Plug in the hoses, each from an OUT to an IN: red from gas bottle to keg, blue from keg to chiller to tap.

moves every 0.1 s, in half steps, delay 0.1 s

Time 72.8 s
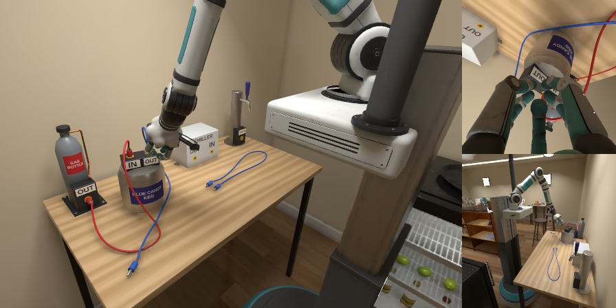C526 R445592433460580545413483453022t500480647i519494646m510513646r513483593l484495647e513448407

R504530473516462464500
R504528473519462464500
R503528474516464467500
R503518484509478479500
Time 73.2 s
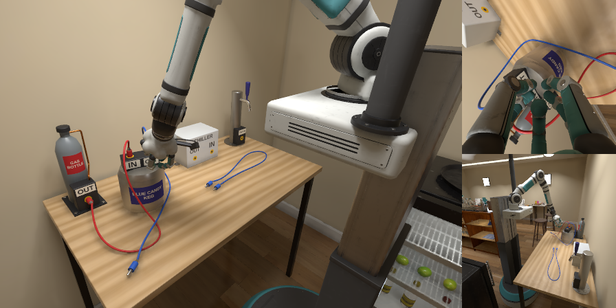C526 R445599428469583546429513430022t500480647i519494646m510513646r513483593l484495647e509453403

R503504497503492493500
hold
hold
R503504490491514498500
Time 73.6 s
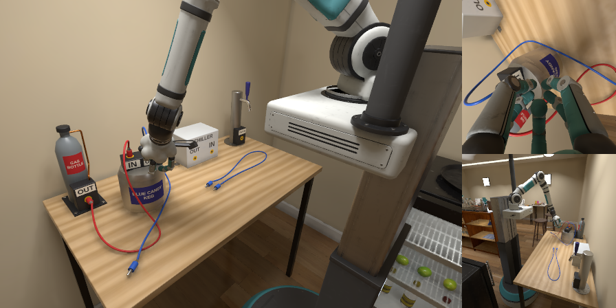C526 R445600426471584546435519426022t500480647i519494646m510513646r513483593l484495647e508455401

R502512478483530496500
R501518470478542495500
R501518467474546494500
R502518466471548495500
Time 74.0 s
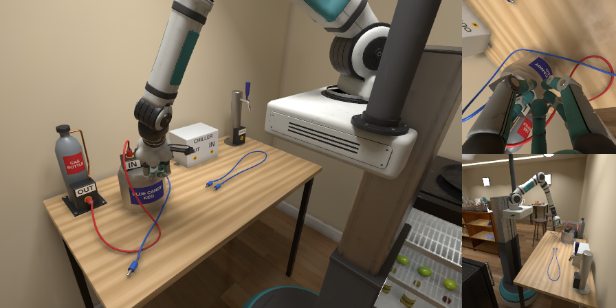C526 R446603421484590541420512441022t500480647i519494646m510513646r513483593l484495647e506458401

R504520467471550495500
R504520467471550495500
R504522467471550495500
R502520468471550495500
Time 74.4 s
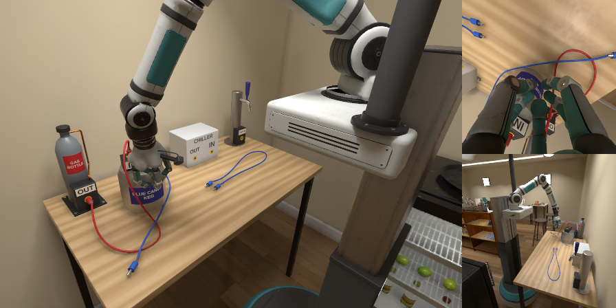C526 R446608414500597524404507472022t500480647i519494646m510513646r513483593l484495647e503462402

R504520467469550493500
R504520467469550493500
R504522467471550495500
R504522467471550495500
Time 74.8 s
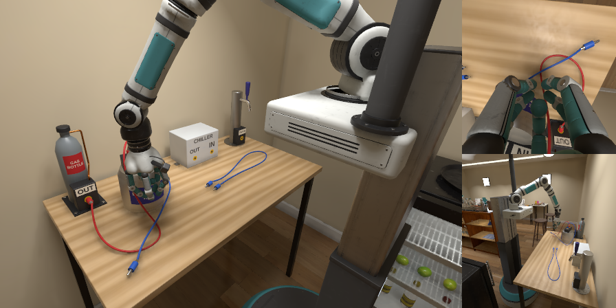C526 R446613406509600501401509508022t500480647i519494646m510513646r513483593l484495647e500467406

R505522468471550495500
R505520468470550496500
R505522468470550496500
R505522468471550495500
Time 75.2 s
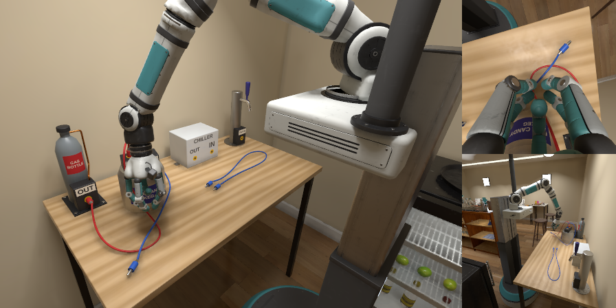C526 R446618398509597476411518541022t500480647i519494646m510513646r513483593l484495647e498472411

R506522467471550495500
R505522465471550495500
R506524467471550495500
R506530474471550495500
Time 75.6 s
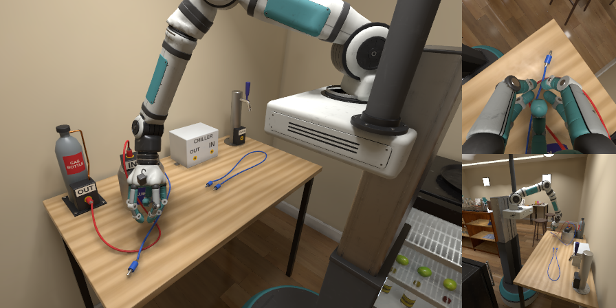C526 R446623390500589454432533565022t500480647i519494646m510513646r513483593l484495647e496477414

R506540479471548495500
R506542489477540497500
R505536497483528499500
R504520501490516500500
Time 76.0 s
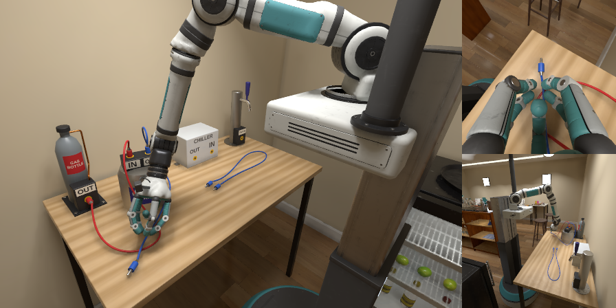C526 R446631386488580442455547575022t500480647i519494646m510513646r513483593l484495647e494486418

hold
hold
hold
R497508485500498500500
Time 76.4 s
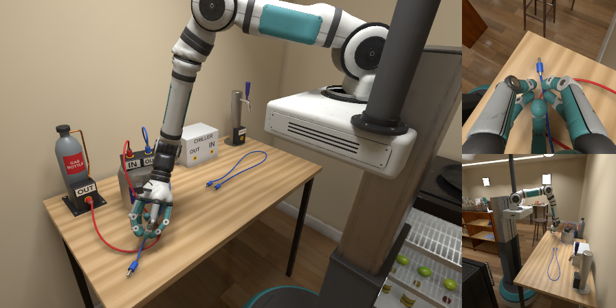C526 R446633386484578439460551576022t500480647i519494646m510513646r513483593l484495647e493489419

R493518471500496500500
R489526460500494500500
R487530456500494503500
R489536460500496503500
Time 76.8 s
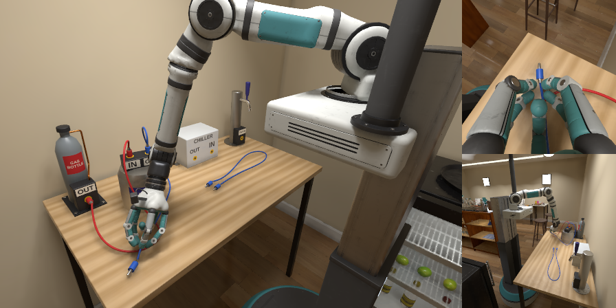C526 R444638380486578439458551575022t500480647i519494646m510513646r513483593l484495647e492493416

R491540470499498502500
R497534482500498500500
R501524493
R503510500
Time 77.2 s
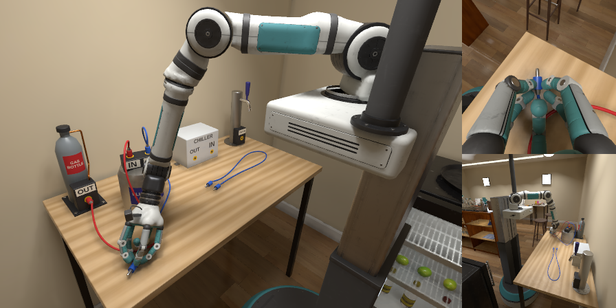C526 R442645374487578439456551574022t500480647i519494646m510513646r513483593l484495647e490502411

Rt500499499
Rt500501498m500501501l499502500
Rl498502501
Rt500503498m499501502l497503501
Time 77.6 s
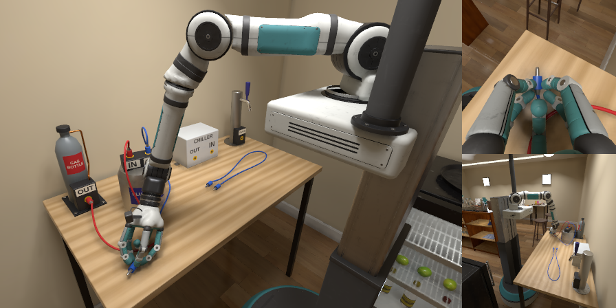C526 R442647374487578439456551574022t500479646i519494646m510513646r513483593l485494646e490504411

Rt500504498m499502502l496504501
Rt500504499m499503503l496505502
Rm499505502l495505502
Rt500500502m500506502
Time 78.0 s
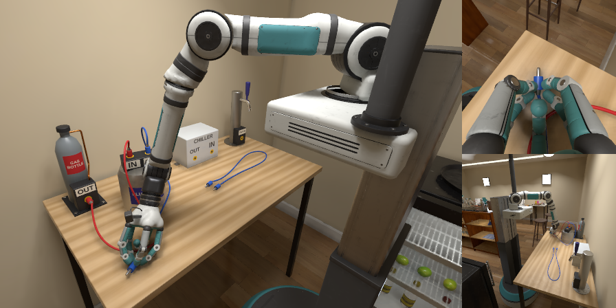C526 R442647374486578439456551574019t500483644i519494646m509512647r513483593l485495647e490504411

hold
Rt500493503m489485489l516505492
Rt500491502m488484488l518506488
Rt500493501
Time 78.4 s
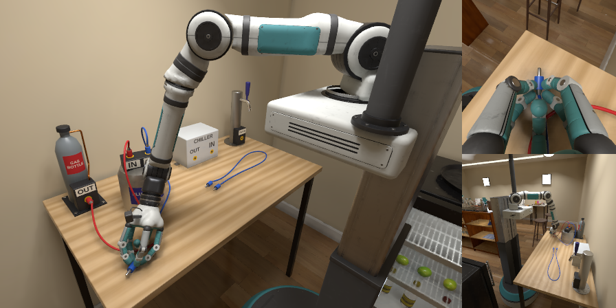C526 R442647374487578439456551574018t500480647i519494646m506508645r513483593l489497645e490504411

Rt500499500l513506491
Rt500503499m491491492
Rt500504499i499500501l512508492
hold
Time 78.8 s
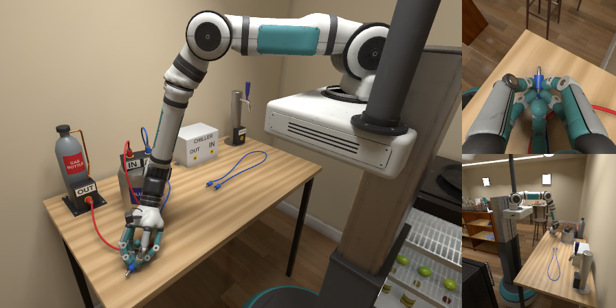C526 R442647374486578439456551574019t500477647i520494647m506506644r513483593l491495644e490504411

Ri498500501
Ri497500499
hold
hold
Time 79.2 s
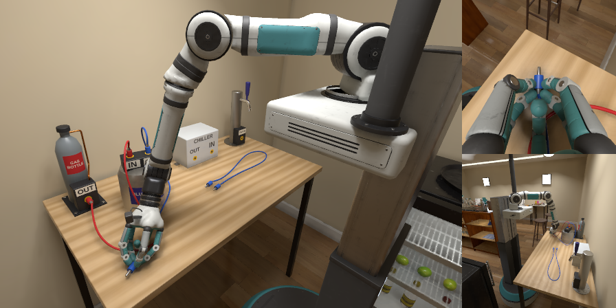C526 R442647374486578439456551574018t500479647i519494648m506506644r513483593l490495645e490504411

R503462500497514500500
R506424502497528500500
R513406519496540499500
R526412541496546499500
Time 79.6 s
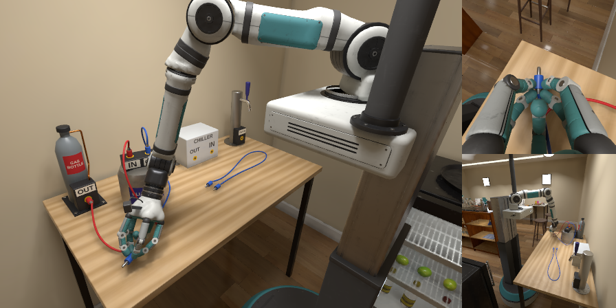C526 R442637375478577440467552579018t500479647i519494647m506506644r513483593l490495645e491495411

R538446574496546499500
R548482600496542499500
R553502612494540498500
R555504614496540499500
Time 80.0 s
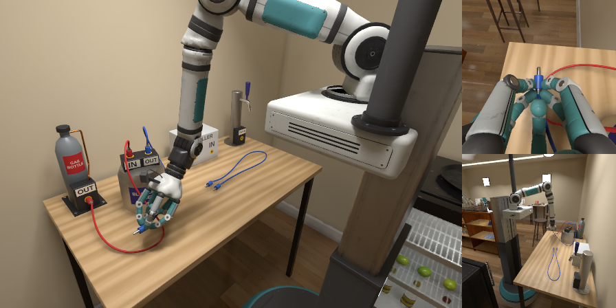C526 R450627392460575448495555584018t500479647i519494647m506506644r513483593l490495645e495480420

R555504614496540499500
R553504612496540499500
R554504611497540497500
R554504611498540499500
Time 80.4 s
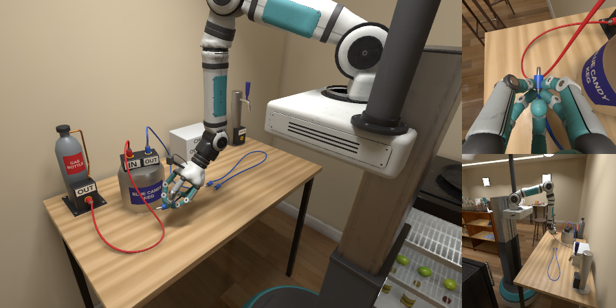C526 R461629417446574459520558579018t500479647i519494647m506506644r513483593l490495645e500480438

R553504612497542500500
R553504612496542499500
R552504611497540497500
R552502611498540499500
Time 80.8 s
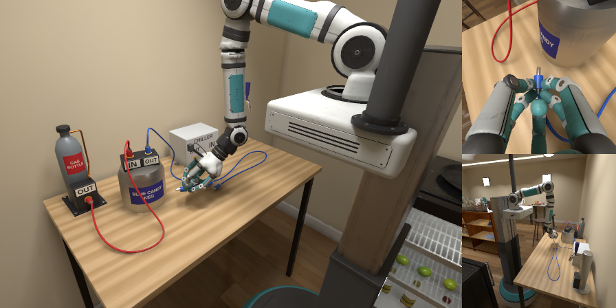C526 R472630442437574475543560568018t500479647i519494647m506506644r513483593l490495645e509482456

R552502611498540499500
R552502611496540499500
R552504611496540499500
R552504611498540499500
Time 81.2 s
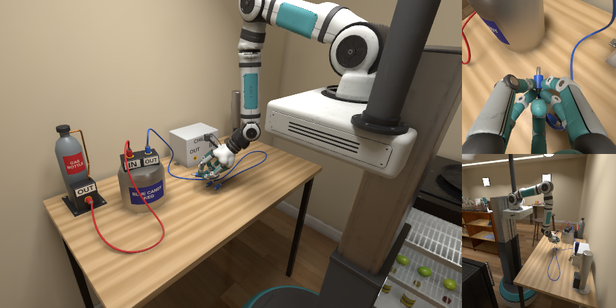C526 R482631467433574493561561550018t500479647i519494647m506506644r513483593l490495645e522482471

R552502611497540497500
R552502611497540497500
R552504611497542497500
R549506611497542497500
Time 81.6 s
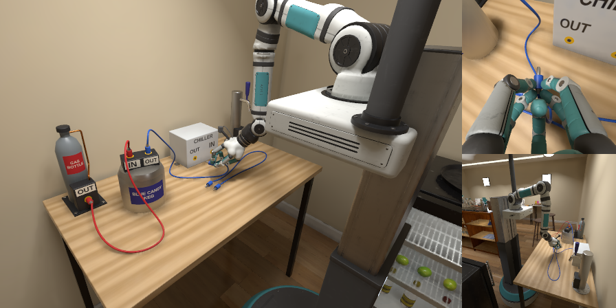C526 R493632492434575511574561528018t500479647i519494647m506506644r513483593l490495645e535483481

R532512610497544497500
R513520605498546499500
R490528576498540499500
R474528545498530499500
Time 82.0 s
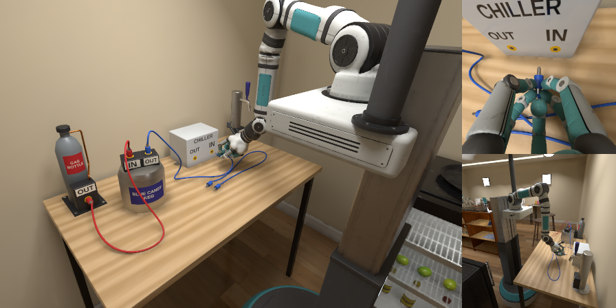C526 R499636516441576529579561501018t500479647i519494647m506506644r513483593l490495645e542486486

R476516520498516499500
R492504504
hold
hold
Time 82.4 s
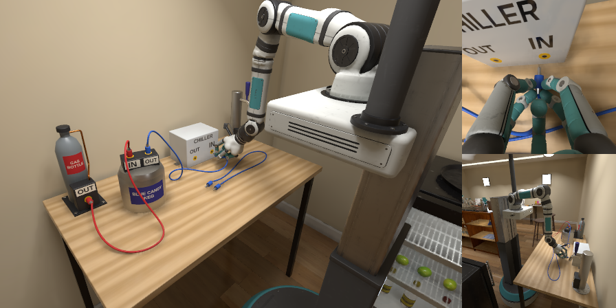C526 R495639520445577534579560492018t500479647i519494647m506506644r513483593l490495645e538490485

hold
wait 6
R501500498
hold
hold
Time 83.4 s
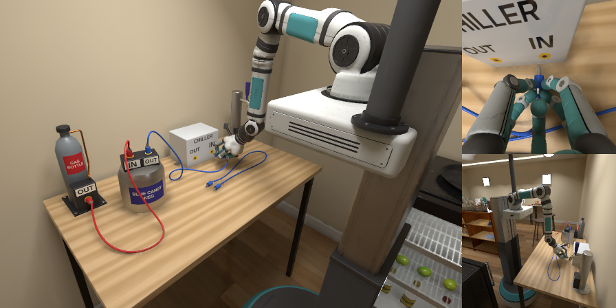C526 R495639520445576534579560492018t500479647i519494647m506506644r513483593l490495645e538490485

hold
R503498505502498501500
R506498515502496501500
R504498521500496500500
R498498522500496500500
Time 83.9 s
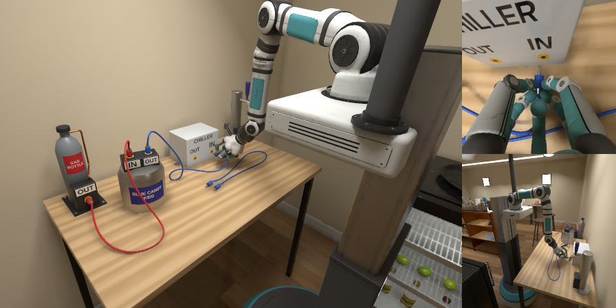C526 R496639521444576534579561493018t500479647i519494647m506506644r513483593l490495645e539491485

R491498518
R485498516
R486498511
R491498508
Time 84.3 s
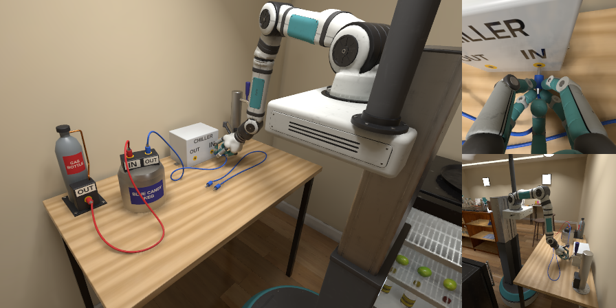C526 R494639526444576532579561495018t500479647i519494647m506506644r513483593l490495645e539492486

R497498503
hold
hold
R496498505
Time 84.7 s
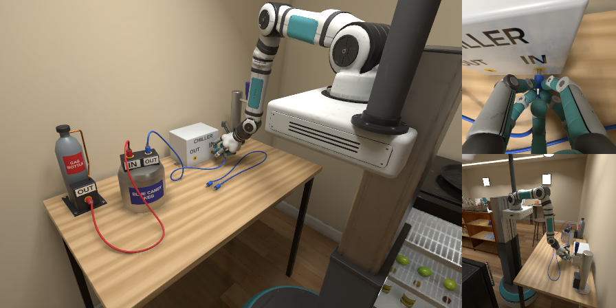C526 R493639527444576532579561495018t500479647i519494647m506506644r513483593l490496645e539492486

R491498508
R490498510i501499500
R488496511i501498499
R485494516i502497499m493488491l514504491
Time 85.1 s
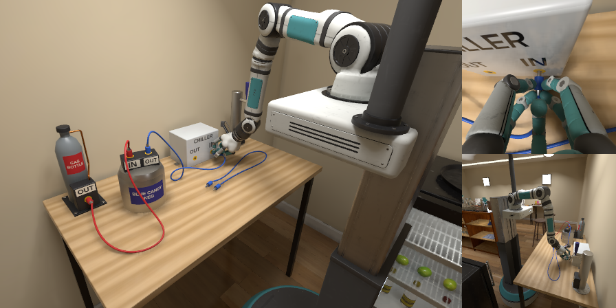C526 R492639527444576532579561495018t500479647i519495647m505508644r513483593l489498645e538493485

R484494520i501498499
R481490523i500500501
R476488527
R473488530
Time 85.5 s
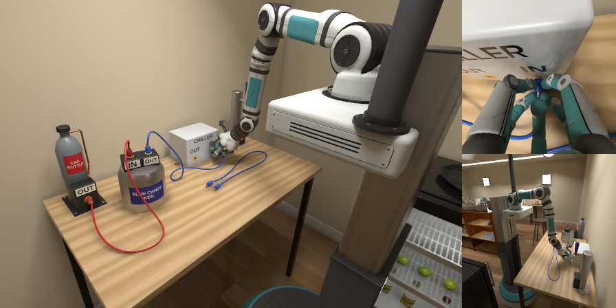C526 R490639529444577531580560494020t500479647i520492647m503511644r513483593l487501645e538493485

R472490531
R472486531
R473484530i500500499
R476482530i502498500
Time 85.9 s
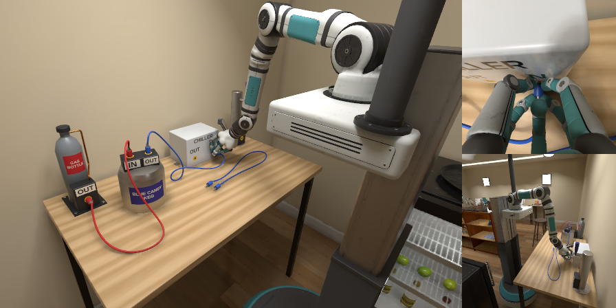C526 R488637531445577531580560494020t500481646i516497645m501514644r513483593l485502645e537492485

R480484525i507493503
R486488517i511488505
R492492509t500496502i515484506
R497498503
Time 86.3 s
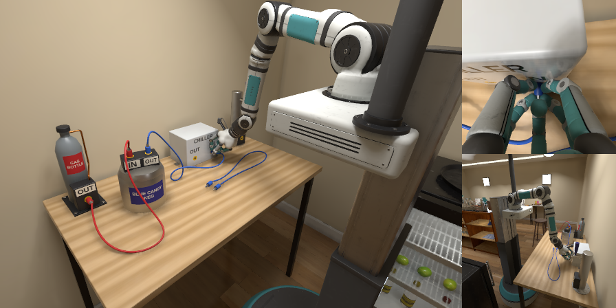C526 R488637531445577531580560494020t500481646i516497645m501514645r513483593l485502645e537492485

R503500500t500500501i504496502
R507502495t500501500i503498502
R510504490i501501501m492487491l514505491
R509502492i499503499m491489491
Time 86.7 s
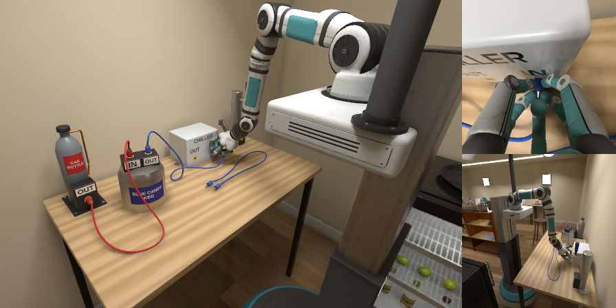C526 R489639530444576532579561495018t500479647i522491648m506508644r513483593l490496645e538492485

Ri498502499l511509492
R507498495m489492492
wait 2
Rm502504499l496500499
Ri499500499m506508500l491497500
